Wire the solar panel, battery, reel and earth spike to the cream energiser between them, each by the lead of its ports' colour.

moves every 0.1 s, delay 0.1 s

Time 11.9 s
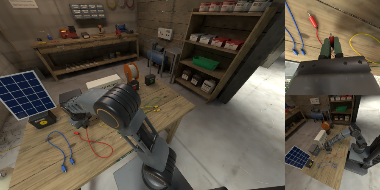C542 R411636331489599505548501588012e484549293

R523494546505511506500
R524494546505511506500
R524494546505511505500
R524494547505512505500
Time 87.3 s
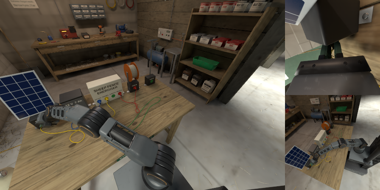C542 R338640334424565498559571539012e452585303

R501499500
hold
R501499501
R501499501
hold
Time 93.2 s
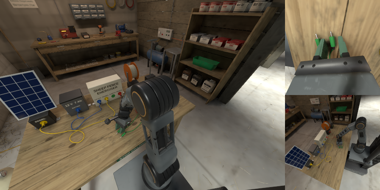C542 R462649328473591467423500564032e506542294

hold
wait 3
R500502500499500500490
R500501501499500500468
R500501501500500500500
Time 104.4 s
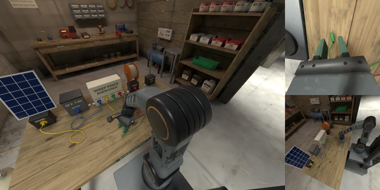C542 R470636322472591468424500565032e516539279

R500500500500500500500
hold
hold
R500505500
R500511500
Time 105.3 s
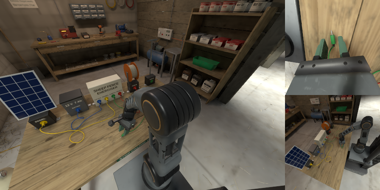C542 R470644322473591468423500564032e513540284

R500512500
R500507500
hold
R500501500
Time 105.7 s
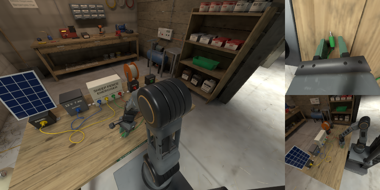C542 R470649322473591468424500564032e511540288

hold
hold
hold
R500501500500500500468
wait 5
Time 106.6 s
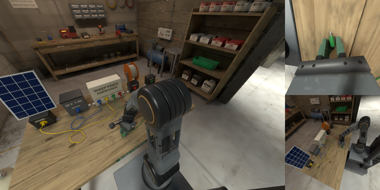C542 R470649322473591468423500564018e511540288

hold
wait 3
R500494500
R501485502500501500500
R504475513502506500500
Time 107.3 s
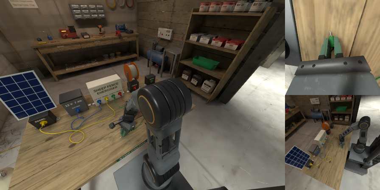C542 R470648322473591468423500564012e511540287

R509471527505513500500
R514479542508519500500
R517491551509523499500
R518498556510526498500
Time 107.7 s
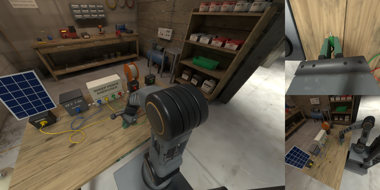C542 R473638332468592479436495576012e515539281

R520500557510527497500
R520500557510527497500
R520499557509527497500
R520499556508526498500
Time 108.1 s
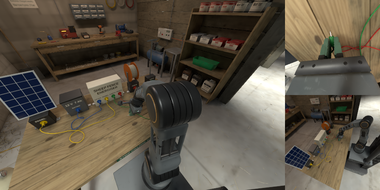C542 R482637356468595504468485594012e515540287

R521499556508526499500
R521499556508526500500
R521498556508526500500
R521499556508526500500
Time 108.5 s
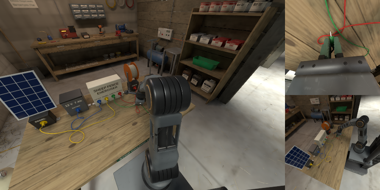C542 R490636379475594525504475597012e514542297

R521499556509525501500
R521498556509524501500
R521498556509524501500
R521498556509524500500
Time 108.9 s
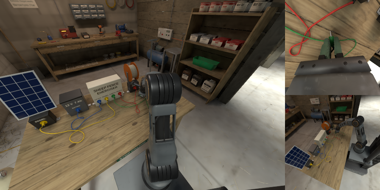C542 R500635402487589543538465585012e514546309

R521498554510524499500
R521498553510523499500
R519499549509520499500
R514499537507515499500
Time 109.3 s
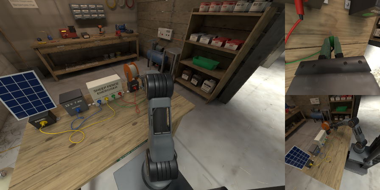C542 R509635425504583556564455562012e513554322

R509499523505510499500
R504499511
hold
R500500501
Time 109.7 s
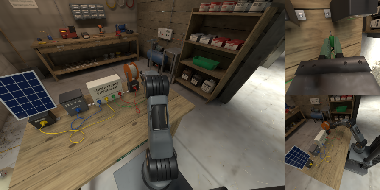C542 R514634436514579560572450548012e513560329

hold
hold
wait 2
R505502504500501500500
R511504509
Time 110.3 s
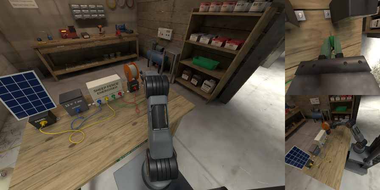C542 R514634437514579560572450548012e513560329

R520507516
R526507520
R528508522
R527508521
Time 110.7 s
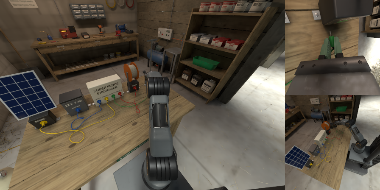C542 R523637444515579560572450548012e516565334

R520506519501500500500
R511504516
R501502513
R495501510
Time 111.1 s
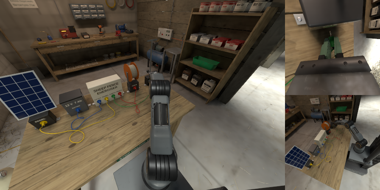C542 R530639451514578560572450548012e519572340

R494500508
R494499506
R495500505
R495500505
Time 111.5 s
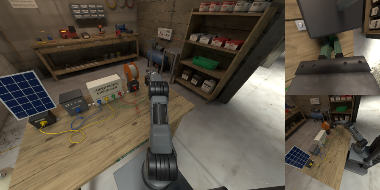C542 R528640454515579560573450547012e518576343

R496500504
hold
R496500503
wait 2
R495500504
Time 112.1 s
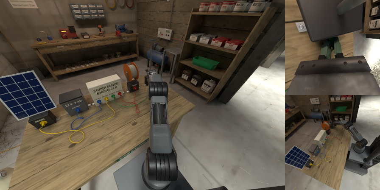C542 R527640455515579560572450547012e518577343

R493499505
R492500507
R492500508
R491500508
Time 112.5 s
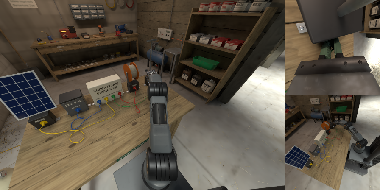C542 R527640456516579559573450547012e517578344

R492499507
R492499507
R492500507
hold
hold
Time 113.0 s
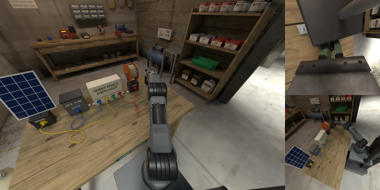C541 R526640456516579559573450547012e517579345

R495500504
R498500501
R499500499
R500500499
hold
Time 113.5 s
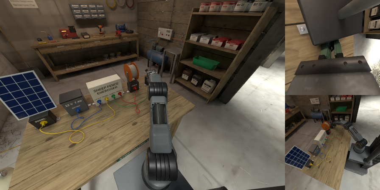C542 R527640456515578560572450547012e518578344

hold
R499500500500500500511
hold
hold
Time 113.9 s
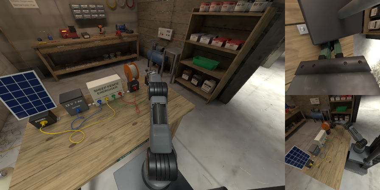C542 R527640456516578560572449547013e518578344

R500499499500500501514
R499495497
R498490493
R497482485
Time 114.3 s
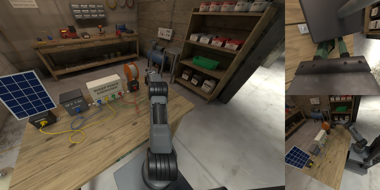C542 R527638455515578560573450547032e518577343

R497476479
R498474475500499500500
R500476474
R501481479
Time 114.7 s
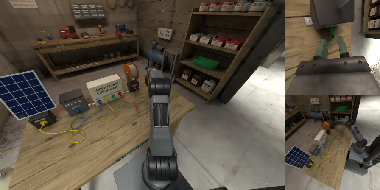C542 R526629446514578561572450547032e518567335

R501488486
R500495494
hold
R500499500
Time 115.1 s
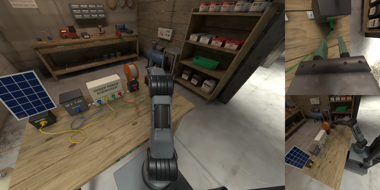C542 R526624441514578561572450548032e518560329

hold
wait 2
R503497495498500502540
R506494489496500505540
R512487479494500509540
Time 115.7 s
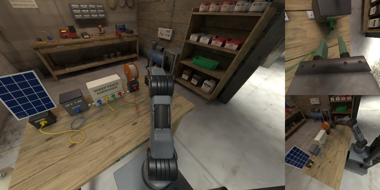C542 R526624440513579560573451548032e518560329

R517483469491500513540
R521478463489500516540
R522477461489500517540
R520478462489500517536
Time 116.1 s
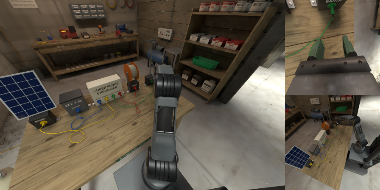C542 R533617428499587550580471552058e523554321

R518479465489500516500
R514485474492500512500
R510491484495500507500
R504496492497500503500
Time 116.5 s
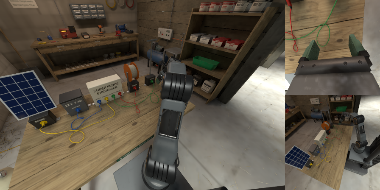C542 R540608414480590538584496554090e528550314

hold
hold
hold
hold
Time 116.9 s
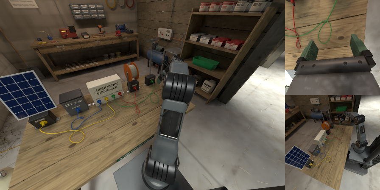C542 R541607412477590536584499555094e529550314

hold
hold
hold
hold
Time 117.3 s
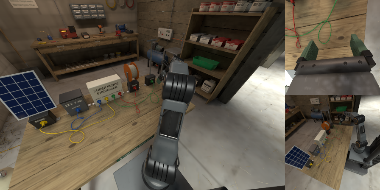C542 R541607412477591536584499555094e529550314

hold
hold
hold
hold
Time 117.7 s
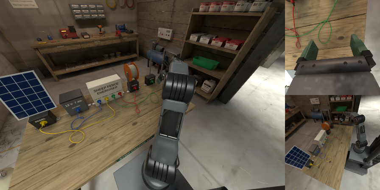C542 R541607412477591536584499555094e529550314

done
